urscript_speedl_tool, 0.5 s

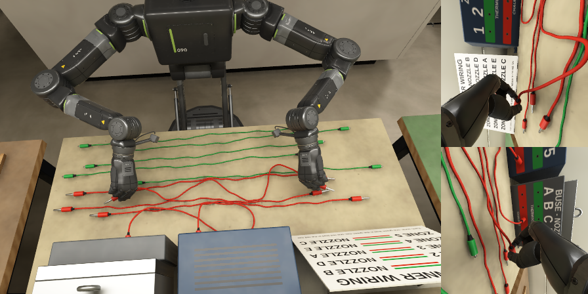R -334 823 275, -55 78 -30, 48 0 -88, 3, tips 14 35 124, 15 60 126, 6 45 62, -10 43 55, -22 42 51. L 294 821 305, 62 74 -26, 39 -1 92, 3, tips 16 -35 125, 17 -60 127, 7 -46 62, -10 -44 55, -22 -43 50. Base. Camera 887, -2 88 47, 100 2 0

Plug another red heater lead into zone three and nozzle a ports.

speedl(in_tool([0.059, 0.088, -0.071, -0.52, 0.04, -0.64]), a=5) # right
rq_move(255) # right
set_thumb([0.006, 0.033, -0.021]) # right
set_index([0.008, -0.030, -0.022]) # right
set_middle([0.000, 0.000, 0.000]) # right
set_ring([0.000, 0.000, 0.000]) # right
set_little([0.000, 0.000, 0.000]) # right
speedl(in_tool([0.141, -0.133, -0.135, 0.53, 0.02, 0.59]), a=5) # left
rq_move(255) # left
set_thumb([0.007, -0.023, -0.012]) # left
set_index([0.005, 0.022, -0.014]) # left
set_middle([0.000, 0.002, 0.000]) # left
set_ring([0.000, 0.000, 0.000]) # left
set_little([0.001, 0.002, 0.000]) # left
set_base([0.000, 0.000, 0.000])
